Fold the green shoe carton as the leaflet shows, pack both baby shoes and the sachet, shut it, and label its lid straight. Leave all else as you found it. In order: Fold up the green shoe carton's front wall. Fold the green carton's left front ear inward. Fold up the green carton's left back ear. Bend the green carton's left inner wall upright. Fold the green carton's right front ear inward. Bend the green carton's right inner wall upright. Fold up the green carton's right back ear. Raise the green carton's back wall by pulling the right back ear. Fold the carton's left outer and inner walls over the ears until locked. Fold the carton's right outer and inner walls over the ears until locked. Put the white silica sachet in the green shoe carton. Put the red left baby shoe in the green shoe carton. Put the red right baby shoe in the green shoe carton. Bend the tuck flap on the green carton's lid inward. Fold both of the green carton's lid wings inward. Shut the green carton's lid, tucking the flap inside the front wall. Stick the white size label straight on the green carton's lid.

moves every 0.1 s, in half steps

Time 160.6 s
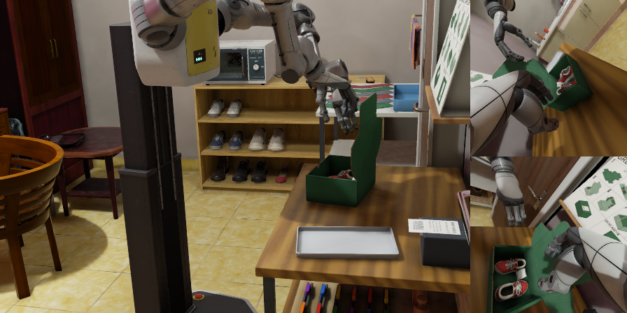C518 R574610674510599497591493541052t513517634i525585636m507585635r489585631e516497613 L592636728529592473523521595040t514478634i525421635m506422635r488421631e560552838

R500434503509536502500e479470494
R500436503508536499500e481476492
R510442500510534497500e484490488 L493502489501502498500
R522456497511534496500e493502489 L486512476504508498500
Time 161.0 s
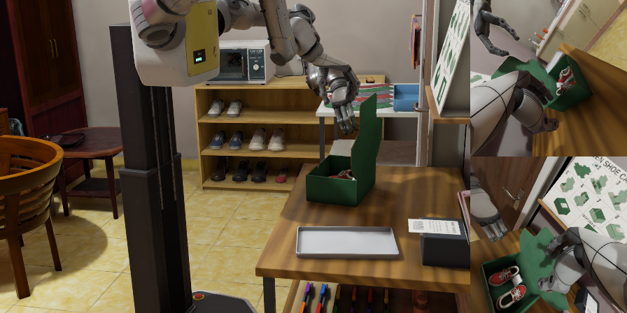C518 R576596675509600502599491512052t513517634i525585636m507585635r489585631e512491611 L591636727529592473524520595040t514478634i525421635m506422635r488421631e560552837

R535468492513534493500e502508497 L483518466507512498500
R542476490515534491500 L482518462507512498500
R543480491515534491500 L480518461507512498500
R542478492513534493500 L479518463507512498500
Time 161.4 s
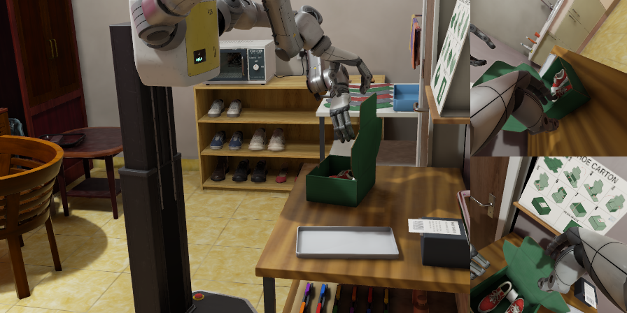C518 R585591674516598510598486486052t513517634i525585636m507585635r489585631e513493611 L588641719528593475533515593040t514478634i525421635m506422635r488421631e566554830

R542478492513534490500 L480518464507514498500
R542478492513534490500e516510512 L480518464507514498500
R540490491513532493500e519516515 L480518461507512498500
R536510493511528493500e526530513 L480518461507512498500
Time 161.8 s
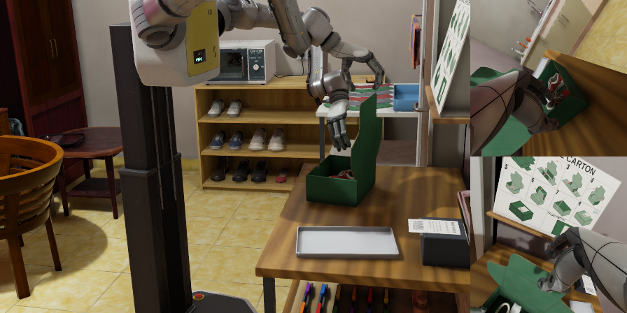C518 R595588673523596515591484462052t513517634i525585636m507585635r489585631e515495613 L584645712527593477542510590040t514478634i525421635m506422635r488421631e572555820

R524520496508520493500e524536509 L484514469504510498500
R510512497e513520506
Re504508501 L494500495
L494496501500500500500
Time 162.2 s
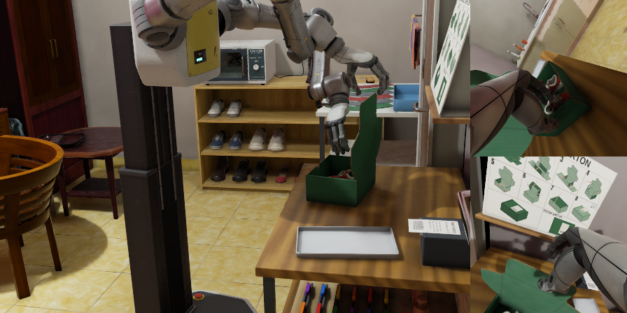C518 R598591672526595515588483455052t513517634i525585636m507585635r489585631e518499615 L583647709527593477545509589040t514478634i525421635m506422635r488421631e574556816

hold
hold
hold
hold
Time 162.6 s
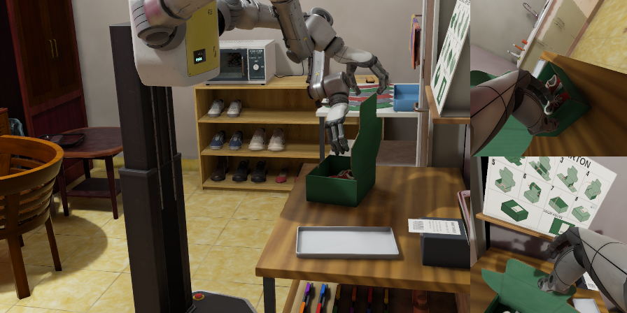C518 R598591672527595515588483456052t513517634i525585636m507585635r489585631e518499615 L583647709527594477545509589040t514478634i525421635m506422635r488421631e575556816

R498498496 L498500496
R495498496
hold
hold
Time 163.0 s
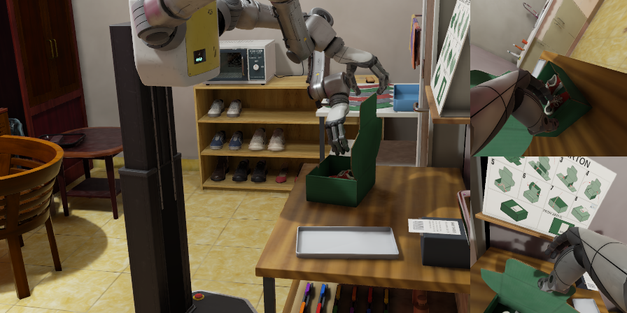C518 R597591672527595515588483456052t513517634i525585636m507585635r489585631e518499614 L583647708527594477545509589040t514478634i525421635m506422635r488421631e575556815

hold
R497516500t501504500i500496500m500497500r500497500 L497516500t501495500i500503500m500504500r500504500
R496534502t501506500i500495500m500495500r500495500 L496536502t501494500i500504500m500505500r500505500
R495544503i500495500r500495500 L494546501t501494500i500504500m500505500r500505500
